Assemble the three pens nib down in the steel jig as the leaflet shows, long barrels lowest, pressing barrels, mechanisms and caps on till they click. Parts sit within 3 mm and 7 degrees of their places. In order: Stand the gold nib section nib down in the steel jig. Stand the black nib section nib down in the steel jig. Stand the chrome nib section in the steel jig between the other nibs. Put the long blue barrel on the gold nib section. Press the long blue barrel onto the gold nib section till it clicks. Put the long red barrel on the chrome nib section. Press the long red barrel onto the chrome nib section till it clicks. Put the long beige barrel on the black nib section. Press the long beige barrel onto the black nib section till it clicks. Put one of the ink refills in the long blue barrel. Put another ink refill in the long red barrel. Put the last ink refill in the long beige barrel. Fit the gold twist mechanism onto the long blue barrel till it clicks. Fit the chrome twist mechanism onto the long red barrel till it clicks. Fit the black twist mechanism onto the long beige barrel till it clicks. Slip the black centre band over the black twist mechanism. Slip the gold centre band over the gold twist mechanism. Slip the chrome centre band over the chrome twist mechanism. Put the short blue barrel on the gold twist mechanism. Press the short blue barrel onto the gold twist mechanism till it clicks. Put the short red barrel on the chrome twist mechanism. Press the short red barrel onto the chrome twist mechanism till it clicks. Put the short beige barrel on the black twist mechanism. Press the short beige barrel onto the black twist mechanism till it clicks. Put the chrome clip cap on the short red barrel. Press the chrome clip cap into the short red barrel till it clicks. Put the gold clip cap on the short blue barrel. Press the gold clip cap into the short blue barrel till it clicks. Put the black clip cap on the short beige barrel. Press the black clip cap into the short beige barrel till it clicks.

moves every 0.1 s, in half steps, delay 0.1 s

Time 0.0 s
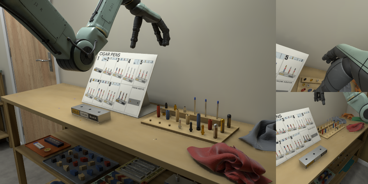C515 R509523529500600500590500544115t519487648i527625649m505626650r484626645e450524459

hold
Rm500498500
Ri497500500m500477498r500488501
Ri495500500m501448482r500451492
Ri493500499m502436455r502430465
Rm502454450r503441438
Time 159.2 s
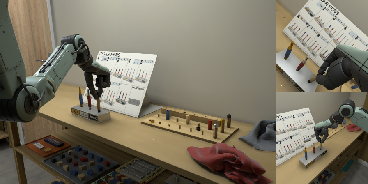C515 R453575525502600504553496585000t520543648i522568650m508554576r487551568e417550418

R501498499t500499500i500501500
R500484500t500495500i499506500m500500501r500500501
R501468501t500492500i499508500m500501504r500498505
R507456499500496500500t500494500m500498508r500499506
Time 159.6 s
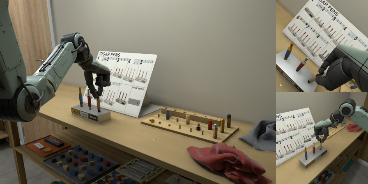C515 R453570525502600504553496585008t520537648i521574650m508555579r487550571e417549419

R517456494500490497500t500497500m500498509r500499506
R538476490500482494500m500499507r500499506
R555500487500472492500m500501504r500499505
R564512487500468492500m500500503r500499504
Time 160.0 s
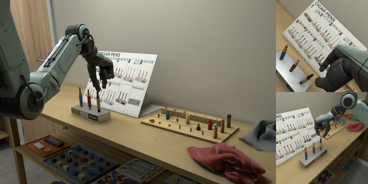C515 R461566523506600504540494591009t520536648i521577650m508553587r487549577e420549420

R565516486501468493500
R564516487503470492500m500500502
R564516487501470490500
R562514489501468490500
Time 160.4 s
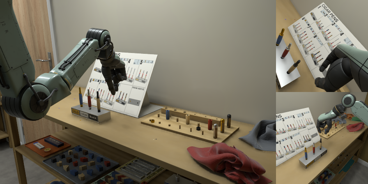C515 R476570521511599507516491598010t520536648i521577650m508553589r487548579e425549420

R564516490501468490500
R565516492501470490500
R564516490501470490500
R564514493501468490500
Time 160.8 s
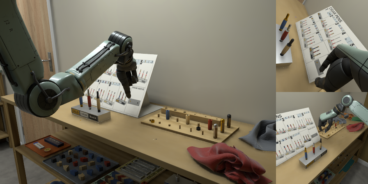C515 R490573519516598512491489599010t520536648i521577650m508553589r487548579e433547423

R564514496500468492500
R565514497500470492500
R564516499501470490500
R562516500501468490500
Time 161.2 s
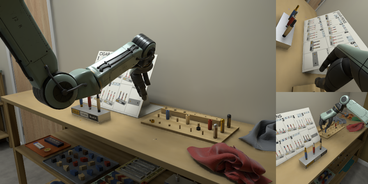C515 R505577518519597517467490594010t520536648i521577650m508553589r487548579e444542428

R565514503500468492500
R566514504500470492500
R565514506501470490500
R562516506501470490500
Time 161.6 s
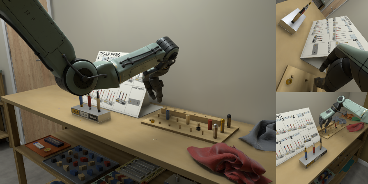C515 R519580520521595523444492583010t520536648i521577650m508553589r487548579e459534434

R559516503500472492500
R545518503501478493500
R530520501500486494500
R514514500500492497500
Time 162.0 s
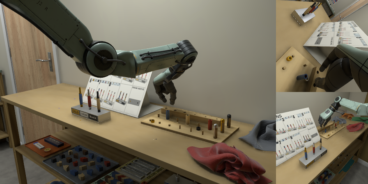C515 R530585520521594527431495572010t520536648i521577650m508553589r487548579e471524439

hold
hold
R497510497499502499500
R494522494
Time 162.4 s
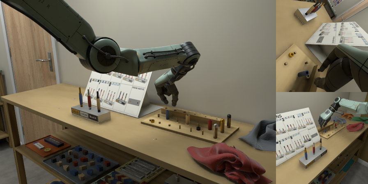C515 R530586520522594527430496571010t520536648i521577650m508553589r487548579e471523439

R496528496
R497530497
R499530499
R500528500
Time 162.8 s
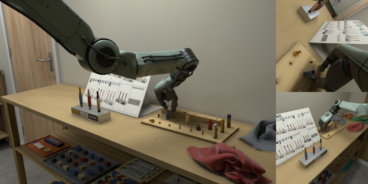C515 R529593519522594527430496571010t520536648i521577650m508553589r487548579e471523439

R500524500
R500520500
R500512500
hold
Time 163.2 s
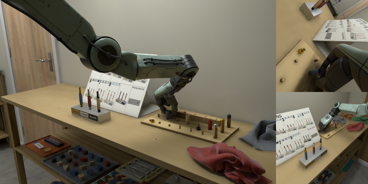C515 R529597520522594527430496571010t520536648i521577650m508553589r487548579e472522440

hold
hold
Rt500502500i500497500
Rt499504500i500496500
Ri500496500
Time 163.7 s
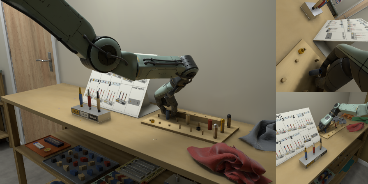C515 R529597520522594527430496571006t519538648i521574650m508553589r487548579e472522440

Rt500503500i501496500
Rt500503500i500497500
Ri500497499m500499499r500500499
Rm500499497r500500497
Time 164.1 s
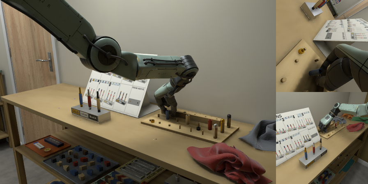C515 R529597519522594527430496571002t519540649i521571650m508553589r487548579e472522440

Rt500502499i500497499m500500496
R500500500500504500500r500500497
R500500497500512500500m500500497r500501498
R501500496500518500500r500501498
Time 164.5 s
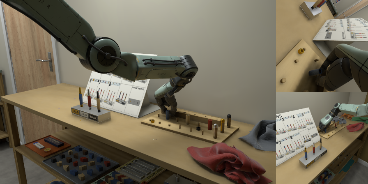C515 R529597519523594526433496574001t519541648i521570650m508553585r487549575e470524439

R500500494500522500500
R500500494500524500500t501502500
R503502494500524500500i500499500
R503502494500522500500
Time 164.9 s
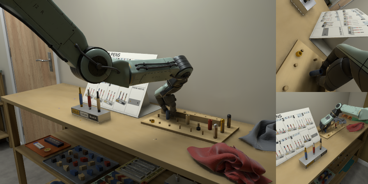C515 R530597518527594521448496585000t519542648i522570650m508552584r487549574e464530435

R501502496499522499500
R501502496499524499500i500498500
R501502493501524499500
R501502493501524499500
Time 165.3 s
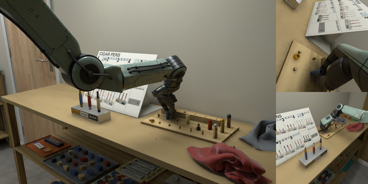C515 R530597517531594516464496593000t519542648i521570650m508552584r487549574e458535432

R503502494500522500500t501502500i501497499
R501502496500522500500
R501502496500524500500
R503502494500524500500t500501500i500498500
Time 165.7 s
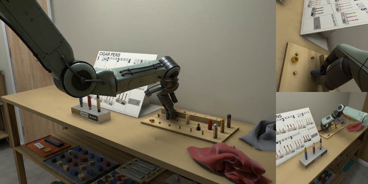C515 R531597515533594510481496598000t519542648i522569650m508552584r487549574e453538430

R503502494499522499500m500500501
R503502494499522499500i500499500r500500501
R500504494500524500500t501500500
R501502496500524500500m500500501r500499502
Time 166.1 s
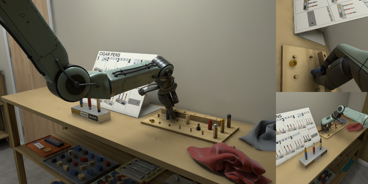C515 R532596514534594504499496600000t519542648i522570651m508552585r487549575e449540429

R500502494499522499500m500500502
R499502493499522499500t501500500i500499499r500499502
R497502494500524500500m500500502
R499502496500524500500
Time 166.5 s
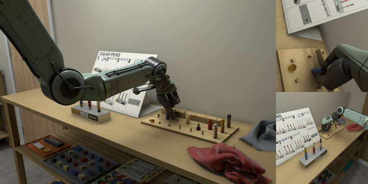C515 R531597512534594498517496599000t519541649i522570650m508552587r487548577e445542428

R499502496500522500500
R499502496500522500500t501502499i500497499m500500499
R500502494499524499500m500500498r500501498
R499502493499524499500m500500497
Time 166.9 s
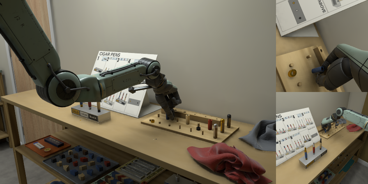C515 R531597511533594491534496594000t520542648i522569650m508552586r487548577e442543428

R497502494500522500500r500501498
R497500494500522500500
R499500496499522499500
R497502497499522499500
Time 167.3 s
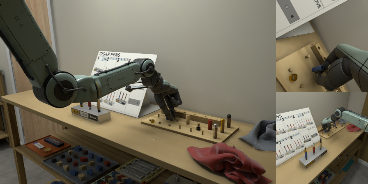C515 R531597510531594486550496587000t520542648i522569650m508552584r487549575e440543429

R497502497500524500500
R497500497500524500500
R497500497500524500500
R497502497500522500500
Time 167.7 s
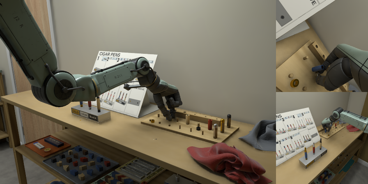C515 R530597509528594481565496576000t520542648i522569650m508552584r487549575e439543431

R496502496499522499500
R496500496499524499500
R497500497500524500500
R497502497500522500500
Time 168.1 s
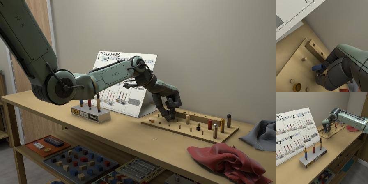C515 R529597508524594476578496563000t520542648i522569650m508552584r487549575e439542433

R499500496500522500500
R497500494499520501500
R493502493497516500500
R494502494499510499500
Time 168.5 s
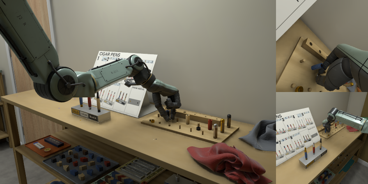C515 R528597506520594472586496550000t520542648i522569650m508552584r487549575e439541436

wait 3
Rt500501500i500499500
Rt499500500i500501500
Rt500499500
Ri500501500
Rt501498500i500501500
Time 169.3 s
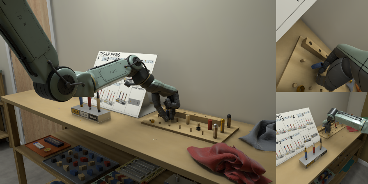C515 R528597506520594472587496549001t519541648i522571650m508552584r487549575e439541436

Ri500502500
R499500499t500497500i499503500
Rt500498500
Ri500502500m500500501r500500501
Ri500502500m500500503r500499503
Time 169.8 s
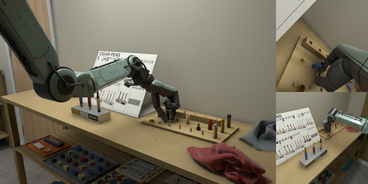C515 R527597506520594472587496549005t520538648i521573650m508552585r487549576e439541435

R501492501t500499500
R500480500t500499501m499500503r500499503
R500468500i500501501m499500502r500500502
R500460500m500500502
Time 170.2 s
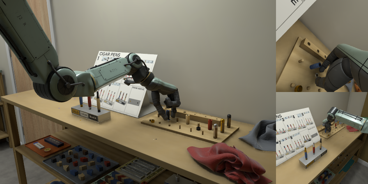C515 R527593506520594472587496549007t520537649i521575650m508552588r487548579e439541435

R500460500
R500468500t500499500
R500480500
hold
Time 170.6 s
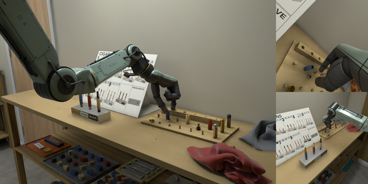C515 R527586506520594472587496549008t519537649i521576651m508552589r487549580e439541436

hold
hold
Rt500499500i499503500
Rt499489502i498515502
Rt499472503i498529502
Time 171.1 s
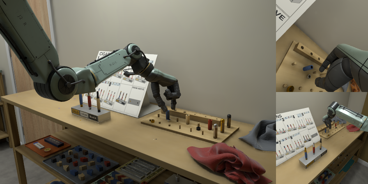C515 R527586506520594472587496549019t519530650i520585652m508552589r487549580e439541436

Rt500460500i499536499
Rt501467498i500533496
Rt501477496i501521496
hold
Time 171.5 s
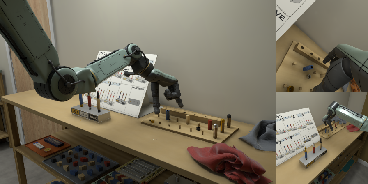C515 R527586506520594472587496549078t519491649i520624649m508552589r487549580e439541436

hold
Ri500501500
R503494494501504501500t500507501i500497501
R506484489504512501500t500511501i499493501
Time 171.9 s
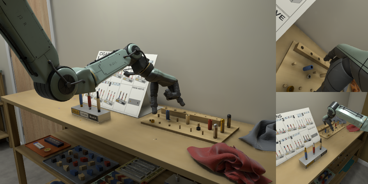C515 R528585505519594472588496548080t520489648i520624649m508552589r487549580e439541436

R510482482506520500500t500513501i500491501
R511492475507526499500t500512500i500491500
R513502470508530500500t500511500i500495499
R516506470508532500500t500509499
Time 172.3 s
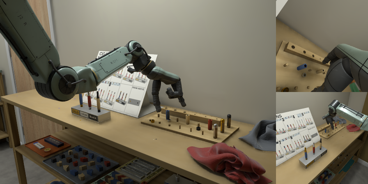C515 R530584499514596475596494527055t520507649i520610651m508552589r487549580e440541436

R516506470510532499500t500510494i500496499
R516506470510532499500t501511485i500493499
R517508472508532500500t502511482i500490495
R518508473508530500500i500490490
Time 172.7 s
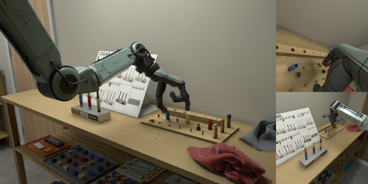C515 R534585493508598479600492502035t521521632i520599647m508552589r487549580e442540436

R520508475508530500500t501505494i501490485
R520508475507532499500t500507498i502491485
R521508476507532499500t500509499i502491491
R524506479510530499500t500506499i501491496
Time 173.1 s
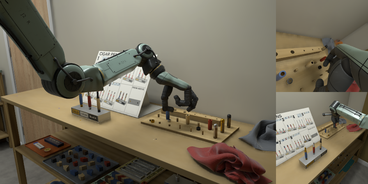C515 R538587489505599484598492480022t522528629i522588631m508552589r487549580e446539437

R524506479510530499500t501504500i501494499
R526508480508532500500i501495500
R528506483508532500500t500500501i500496500
R528508483508530500500t499500500i500497500
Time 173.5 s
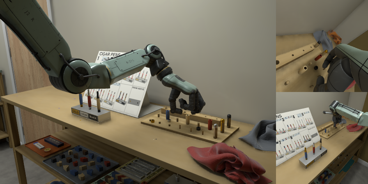C515 R543589484502600491590494457015t523532629i523580630m508552589r487549580e451535439

R530508482510530499500t500502500
R530508482510532499500t500501499i500498499m500500499
R525512483508528500500i500499500m499500500
R520518489506520500500
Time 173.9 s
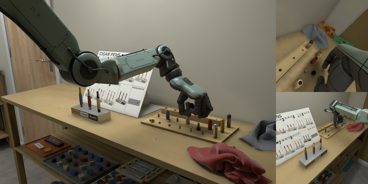C515 R550591481501600498578498437013t522533628i523578630m508552589r487549580e458531442

R511516494503514500500t500503499i500498499m500500499r500500499
R504506499t500500501i500499500m500500501r500500501
Rt500500501i500501501m500500501
R500500500i500501501r500500501
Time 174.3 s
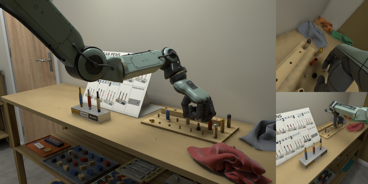C515 R551593480501600499574499432012t522534629i523578631m508552590r487549580e460529443

hold
hold
R503512503
R504524504501498499500
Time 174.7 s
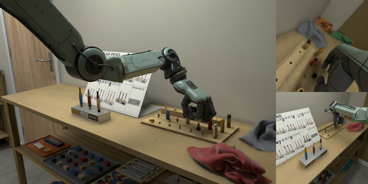C515 R551594480501600499574499432012t522534629i523578631m508552590r487549580e461528443

R504530504
R503532503
R501528501
R500522500
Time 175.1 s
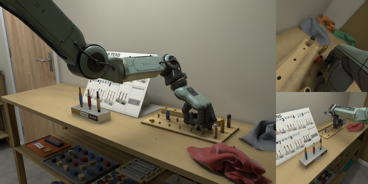C515 R552602481501600499574499433012t522534629i523578631m508552590r487549580e462527444

R500512500
hold
hold
Rt500502500i500498500
Rt500505500i500495500
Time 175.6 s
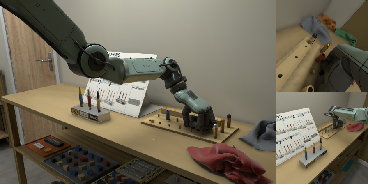C515 R552603481501600499574499433012t522534629i523578631m508552590r487549580e462527444

hold
Ri500495500
Rt500502500i501495500
hold
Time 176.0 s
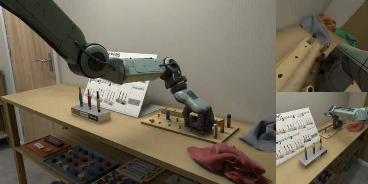C515 R552603481501600499574499433003t522539629i524571631m508552590r487549580e462527444

Rt500502500
Rt500499499i500499499m500500499r500500499
Rt500501498i500497498m500500497r500500497
Rt501503497i501495497m500500496r500500496
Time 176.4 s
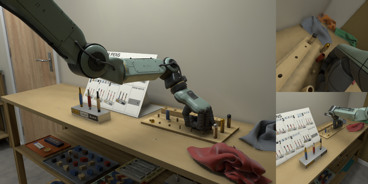C515 R552603481501600499574499433003t522538629i524570630m508552589r487549579e462527444

R499496501m500500496
R494482503499498499500t501505499i501495499m500500496r500500496
R486470506499494499500i500496499m500500496
R466468514500486500500m500500496r500500497
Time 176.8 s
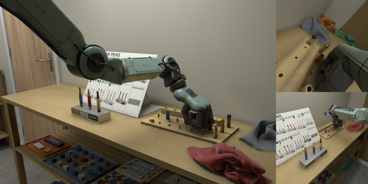C515 R551599482502600499576498435002t523539628i525569630m508552583r487549574e460529443

R445470524500476500500i500495498m500500496r500501497
R431474530500470500500i501495498m500500496r500501497
R426476531500468500500
R424476531499468501500m500501497r500501497
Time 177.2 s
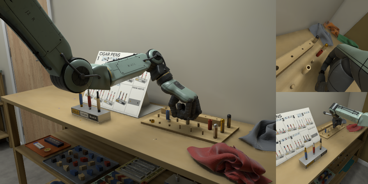C515 R537593488503600500588498452002t523539628i524569631m508552578r487550571e447538437

R424476534499466501500t500504498i501496498
R424476534501466501500m500501498r500501498
R422474532501466501500r500501498
R422474532499466501500
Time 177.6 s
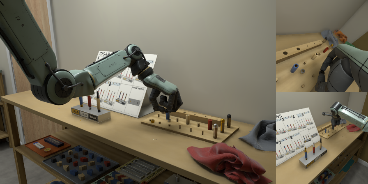C515 R520587495503600500597497476002t522539628i525569631m508554576r487551568e436544431

R422476535499466501500
R422476535500466503500
R424474534501466501500
R424474534501466501500
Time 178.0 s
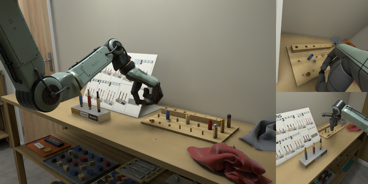C515 R503581503503600500600497501002t522539628i525569631m508554576r487551567e428547427

R424476534499466501500
R424476534499466501500
R424476534501466501500
R425474532501468501500
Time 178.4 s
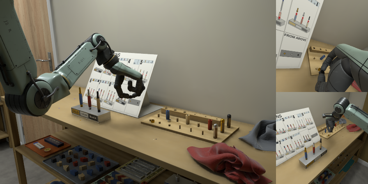C515 R484575511503600501595497530002t522539628i525569631m508554576r487551567e422548424

R422474532500466503500
R424474534500466503500
R425474535499466501500
R426476534500466500500
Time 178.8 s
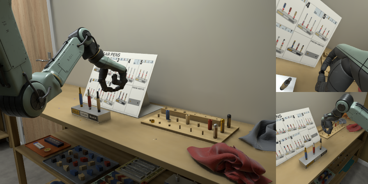C515 R467569518503600501584497554002t522539628i525569631m508554576r487551567e419548423

R428478532501468501500
R441486525500474503500
R459500518500482503500
R479506510
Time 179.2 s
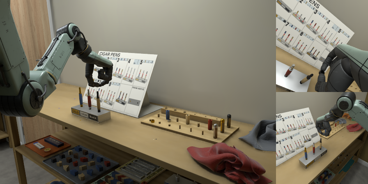C515 R455567523502600501574498567002t522539628i525569631m508554576r487551567e417548424

R494504503501498501500
hold
hold
R499508501501500501500
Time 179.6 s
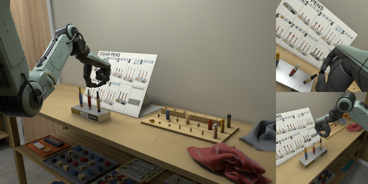C515 R455567523502600502574498568002t522539628i525569631m508554576r487551567e417549424

R497516503
R497518503501500501500
R497516503503500500500
R499514501
